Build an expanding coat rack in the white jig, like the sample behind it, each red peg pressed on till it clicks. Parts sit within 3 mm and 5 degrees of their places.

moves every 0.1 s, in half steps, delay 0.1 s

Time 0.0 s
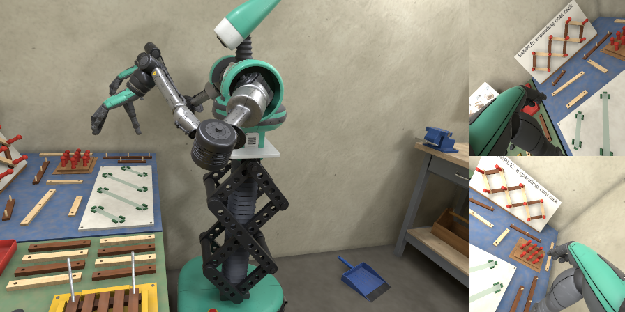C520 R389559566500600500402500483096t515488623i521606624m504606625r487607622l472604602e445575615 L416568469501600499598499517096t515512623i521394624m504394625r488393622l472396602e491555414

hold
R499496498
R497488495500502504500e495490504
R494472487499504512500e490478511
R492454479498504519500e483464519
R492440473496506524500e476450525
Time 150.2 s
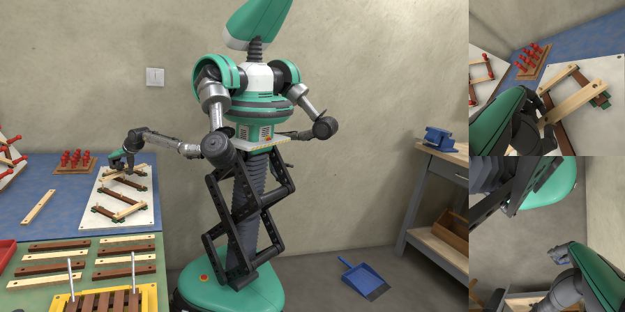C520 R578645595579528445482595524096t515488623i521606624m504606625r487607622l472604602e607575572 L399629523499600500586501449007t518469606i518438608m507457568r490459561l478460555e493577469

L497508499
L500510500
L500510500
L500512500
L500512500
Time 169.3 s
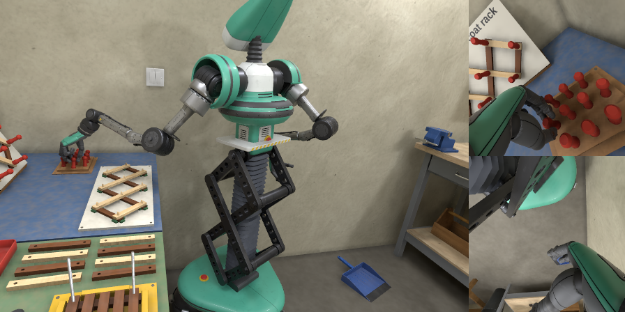C520 R578645595579528445482595524096t515488623i521606624m504606625r487607622l472604602e607575572 L337627547500600500597500526013t515470625i524445626m506439625r490460566l479461560e435588512

Lt500493499i499502499m500503500
Lt500488497i498503497m500506498r500500497l500500498
Lt501485496i498504497m500507498
L500494500t500490498r500500497l501500497
L500486500t500491497m499507497r500500497l501499497
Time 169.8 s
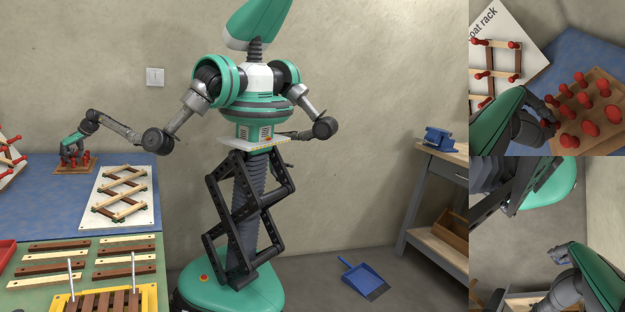C520 R578645595579528445482595524096t515488623i521606624m504606625r487607622l472604602e607575572 L337627547500600500597500526003t516464624i522451624m507440626r490460564l479461558e435588512

L500470500m499508496r500500497
L500456500t500491497m499509496l500500498
L500446500i500502500r500500497l500500498
L500448500l500500498
L500466500i500502499r500499497l500499498
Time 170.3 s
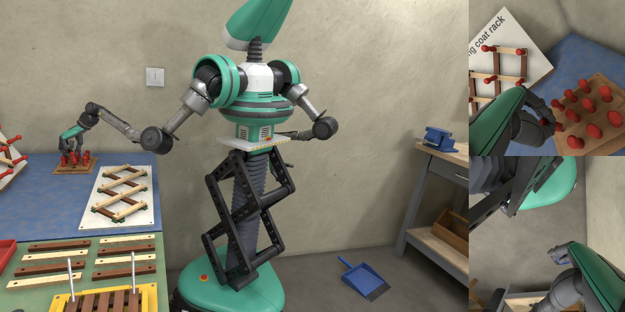C520 R578645595579528445482595524096t515488623i521606624m504606625r487607622l472604602e607575572 L337618547500600500597500526002t516463624i522452624m506441625r490460560l479460554e433587512

L500486500t499491497l500499498
Lt499490497m500509497r500499498
Lr500499498l500499498
L503498496i499502499m500509496
L513490485t499489496r499499499
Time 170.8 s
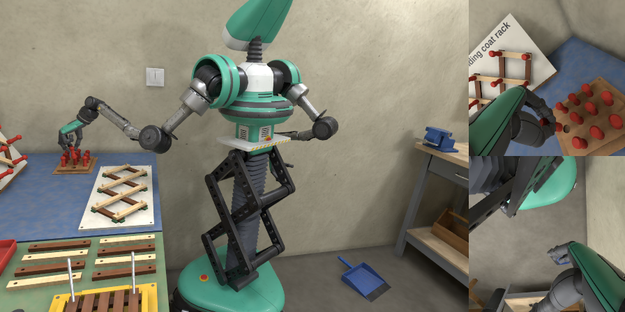C520 R578645595579528445482595524096t515488623i521606624m504606625r487607622l472604602e607575572 L337615547500600500597500526001t516463624i523452623m506441626r490459556l478459551e433586512

L526484472i499503499m499510495r499498499
L545486450499500498500
L561494433t499488496r500499500
L570500420
L574502418499500498500
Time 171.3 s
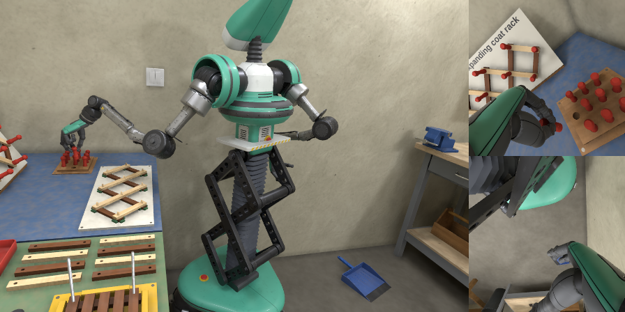C520 R578645595579528445482595524096t515488623i521606624m504606625r487607622l472604602e607575572 L347612535500600500597500525001t516463624i522452623m506442625r490457556l478458551e444590500

L574500418e575510440
L574500418498500496500
L573502416
L575502415
L576502417
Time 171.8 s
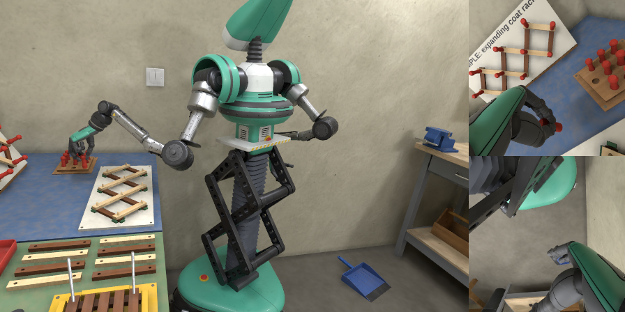C520 R578645595579528445482595524096t515488623i521606624m504606625r487607622l472604602e607575572 L366612514501600499597499525001t516463624i522452623m506442625r490457556l478458551e465592487

L576502417496500497500
L574502418
L574500418e590484479
L574500418499498498500t498489496m500510495e592480483
L576500417
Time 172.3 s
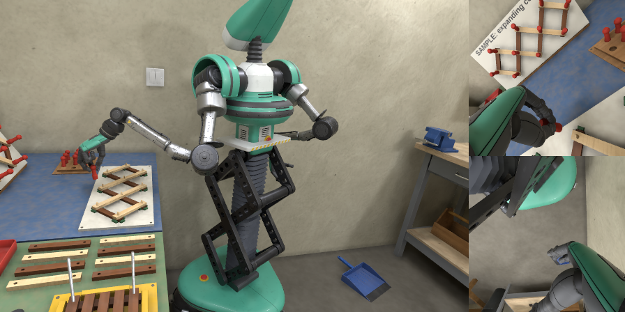C520 R578645595579528445482595524096t515488623i521606624m504606625r487607622l472604602e607575572 L385612493502600498597499525001t516463624i522452624m505442625r490457556l478458551e489590481

L574500418
L574500418499500498500
L574502418
L574502418499500498500
L571502422499500498500e572450497
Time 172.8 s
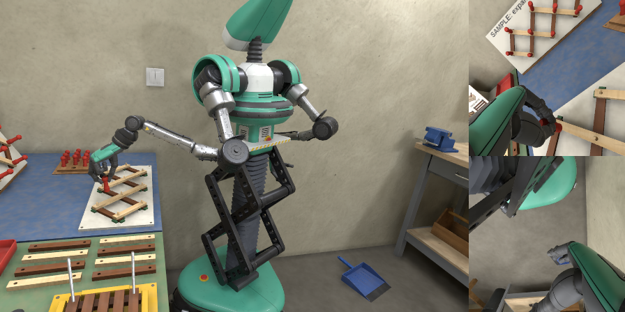C520 R578645595579528445482595524096t515488623i521606624m504606625r487607622l472604602e607575572 L404612472503600497597498525001t516463624i522452623m506442625r490457556l478458551e510583482

L565502427e569426478
L549510445e554426474
L532518465499498498500e534444479
L515516484e517466485
L504510494e508480489
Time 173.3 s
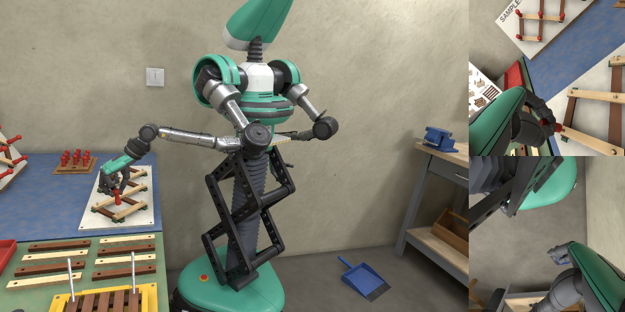C520 R579645595579528445482595524096t515488623i521606624m504606625r487607622l472604602e607575572 L417615458504600497597497526001t516463624i522452623m506442625r490457556l478458551e522568477

Le502492495
hold
Lt497489496
hold
L499500503501500502500
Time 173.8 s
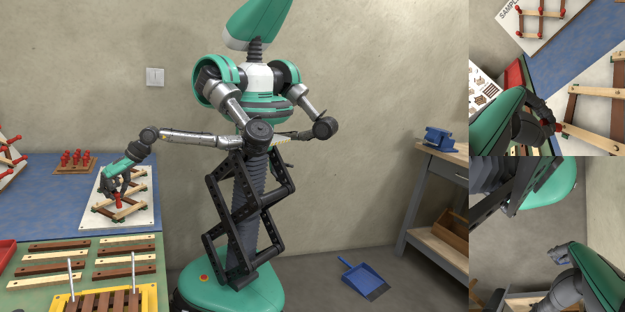C520 R578645595579528445482595524096t515488623i521606624m504606625r487607622l472604602e607575572 L417616457504600497597497526001t515463624i522452623m506442625r490457556l478458551e522567476

L499502503501500506500e508494503
L501504502502500508500e512488503
L500508500e510486497
L500508500501500502500e503484492
L500510500e502484490
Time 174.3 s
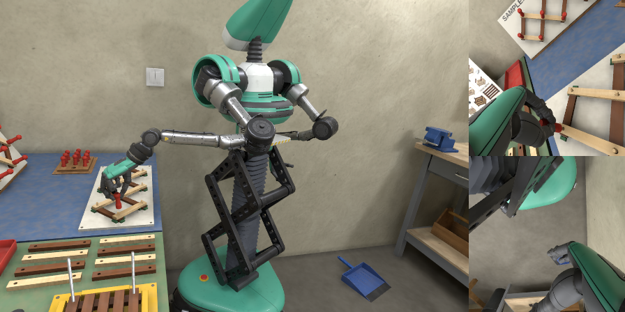C520 R579645595579528445482595524096t515488623i521606624m504606625r487607622l472604602e607575572 L417617458500600498597500526001t515463624i522453623m506442625r490457556l478458551e524564476

L500510500e502484490
L500510500e500486491
L500508500e500486491
L500510500e500494496
L500510500
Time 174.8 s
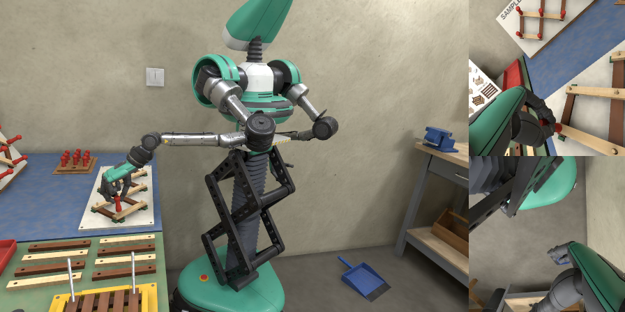C520 R578645595579528445482595524096t515488623i521606624m504606625r487607622l472604602e607575572 L417620458500600498597500526001t515463624i522453623m506442625r490457556l478458551e523561474

hold
hold
L501502502t498488496i500503499m500510495
L500500504t499491497i500502499m500508497
Lt499497499i500501500m500503499
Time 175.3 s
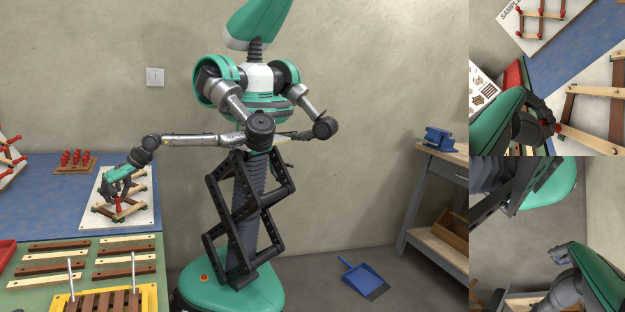C520 R578645595579528445482595524096t515488623i521606624m504606625r487607622l472604602e607575572 L417620458500600498597500526001t515463624i522453623m506442625r490457556l478458551e524561474

Lt500501500i500499500m499500500
Lt500501500i500498500m499499500
Lt500501500i500497500m500498500
Lt500502500i500496500m500497500
Lt500506500i500491501m500494500r500501501l500501501
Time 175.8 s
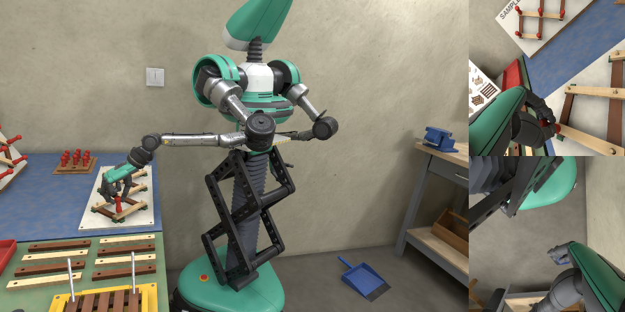C520 R578645595579528445482595524096t515488623i521606624m504606625r487607622l472604602e607575572 L417620458500600498597500526005t515465624i523451623m506440625r490457556l478458551e524561474

Lt500506500i501487501r500501502
Lt500504500i501488502m500497500r500502506l500501504
Lr500501504
L500496500i500496501m501500500r500503504l501501506
L501480497r500501505
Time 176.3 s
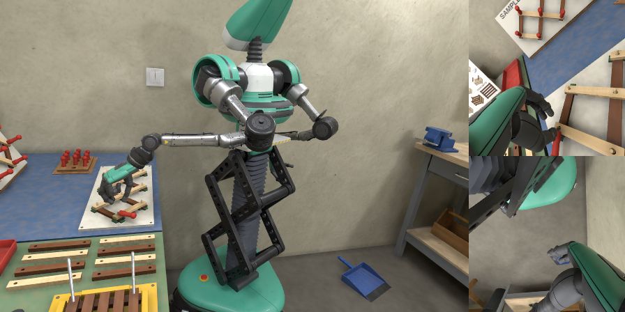C520 R578645595579528445482595524096t515488623i521606624m504606625r487607622l472604602e607575572 L417620458500600498597500526020t515471624i523437625m506435625r490459561l478460554e524561474

L503464496i500499500l501501504
L503472496
hold
L500498500r500500501l500500501
Lt500498500i500503500m500502500
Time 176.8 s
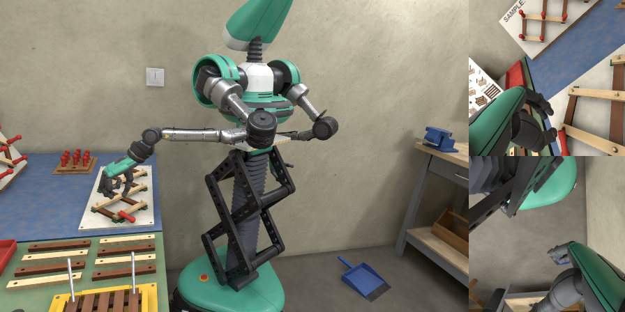C520 R578645595579528445482595524096t515488623i521606624m504606625r487607622l472604602e607575572 L417615458500600498597500526021t515471624i523436625m507435625r490460566l479461559e524558473

Lt500496500i500505500m500505500
hold
Lt500497500i500505500m500505500
Lt500497500i500505500m500505500
Li500505500m500505500
Lt500497500i500505500m500505500
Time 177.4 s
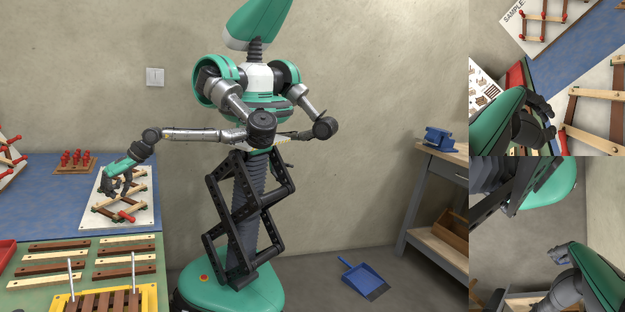C520 R578645595579528445482595524096t515488623i521606624m504606625r487607622l472604602e607575572 L417615458500600498597500526009t515466624i524443626m507442625r490460566l478461560e524558473

Lt500497500i500505500m500505500
Lt500497501i500505500m500505500
Lt500497501
L500500500t500496500
L500506500t500494500
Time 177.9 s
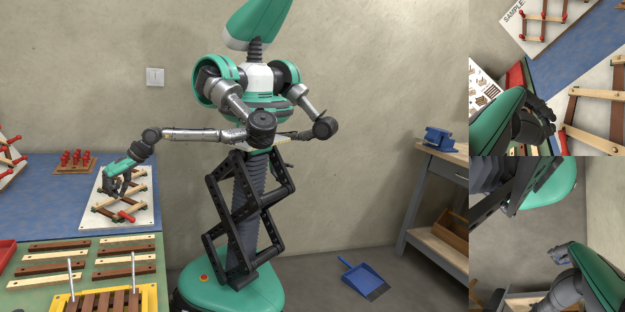C520 R578645595579528445482595524096t515488623i521606624m504606625r487607622l472604602e607575572 L417615458500600498597500526000t515462625i524449626m507449625r490460566l478461560e524558473

L500512500t500495498i500502499m500502499
L500516500t501489496i499505498m499505498r500499498l501500498
L500516500t501492497i499504498m499504498r500500497l501500497
L500516500t500496499i499502499m500502499r500500497
L500514500r500500497l500500497e499498498
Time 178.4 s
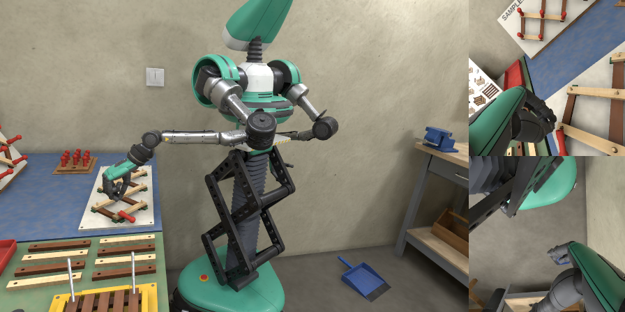C520 R578645595579528445482595524096t515488623i521606624m504606625r487607622l472604602e607575572 L417619458500600498597500526000t515458624i524450625m506451625r490460564l479461558e524560474

L500508500r500500497
Lr500499498l500499498
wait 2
Lt500498499i499500500m499500500
Lt500505500i501493501m500492501r500500502l500500502
Lt500513500i501485501m501485500r500500505
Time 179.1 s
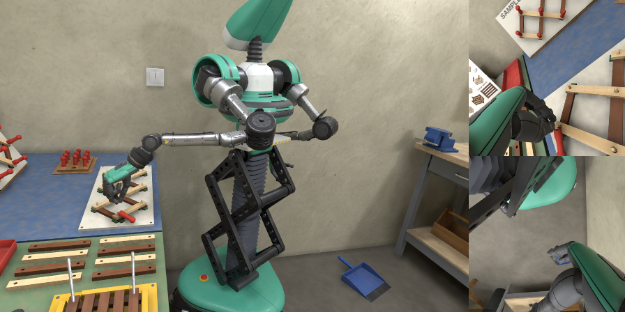C520 R578645595579528445482595524096t515488623i521606624m504606625r487607622l472604602e607575572 L417620458500600498597500526000t515460624i523449626m506449625r490459561l479460555e524560474

Lt500515500i501485501m500483500
Li500487500r500500502l500500502
Lr500500501
hold
Ll500500501
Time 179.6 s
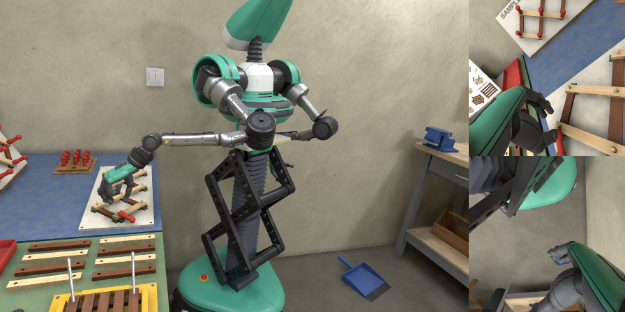C520 R578645595579528445482595524096t515488623i521606624m504606625r487607622l472604602e607575572 L417620458500600498597500526027t515474624i524432626m506432625r490460566l478460558e524560474

hold
Ll500501501
L500494500
L500484500
L500476500e504500503
L500476500e504504505
L500482500
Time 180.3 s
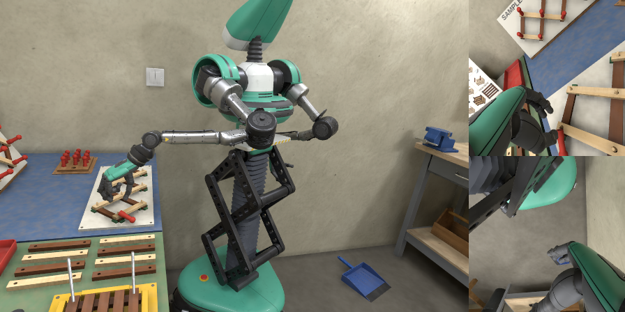C520 R578645595579528445482595524096t515488623i521606624m504606625r487607622l472604602e607575572 L417617458500600498597500526028t515475624i524431626m506432625r490460566l478461559e524559474

hold
hold
hold
B499500501
B490500511
B476500528
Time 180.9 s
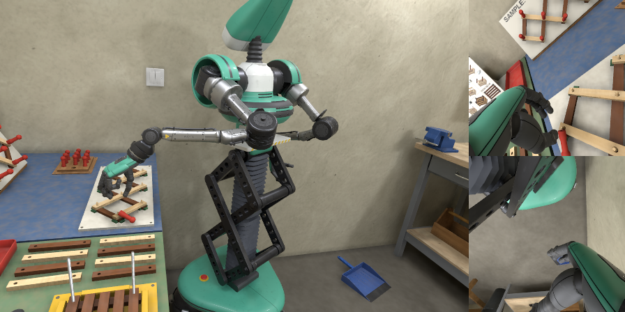C520 R578645595579528446482596524096t515488623i521606624m504606625r487607622l472604602e608575572 L418615457501600498597500526028t515475624i524431626m506432625r490460566l478461559e526559473

B461500545
B454500553
B456500551
B467500539
B483500520
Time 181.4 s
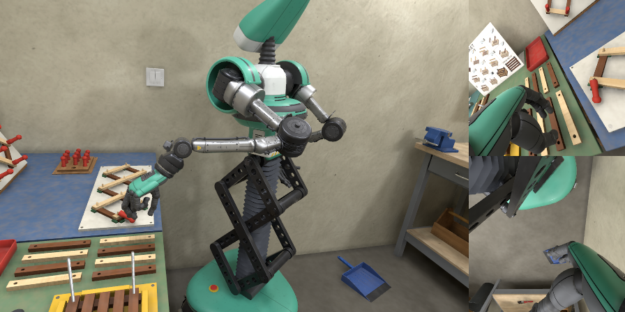C520 R588645589586529459478595521096t515488623i521606624m504606625r487607622l472604602e620575572 L451615427500600499591500541028t515475624i524431626m506432625r490460566l478461559e555559461

hold
hold
hold
hold
hold
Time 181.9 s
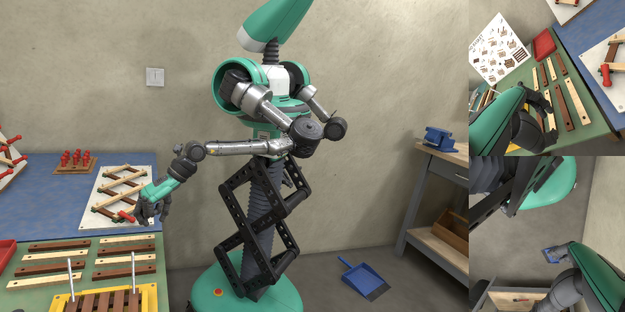C520 R587645590587528461478596520096t515488623i521606624m504606625r487607622l472604602e620575572 L453615426501600498590500543028t515475624i524431626m506432625r490460566l478461559e556559461

hold
hold
hold
hold
hold
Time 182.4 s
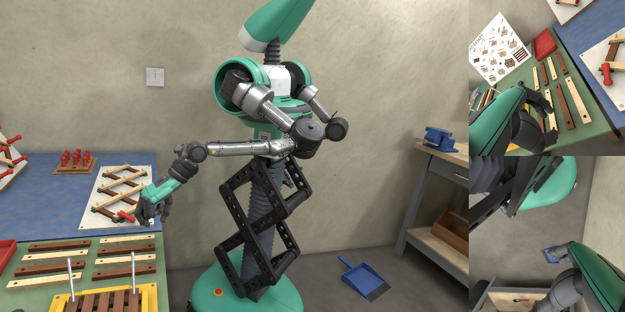C520 R588645590587528460478596520096t515488623i521606624m504606625r487607622l472604602e620575572 L454615425501600498590500543028t515475624i524431626m506432625r490460566l478461559e556559460

Lt500501501i500499500
Lt500508502i499491502m499507496
Lt500521502i497477502m499519480
Lt500531500i493469499m499522464
Lt500530497i494473496m500517457
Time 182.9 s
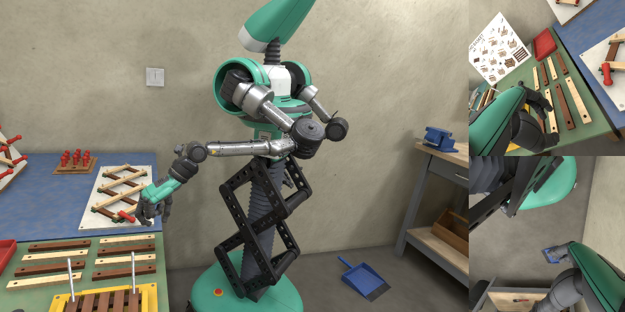C520 R588645590587528460478595520096t515488623i521606624m504606625r487607622l472604602e620575572 L454615425501600498590500543042t515487627i522416628m505445613r490460566l478461559e556559460

Li494484495m501507473
Li498493498m501502485
Li498498499
Lm500500496
L497490504499506503500t500495501i499506501e504498503
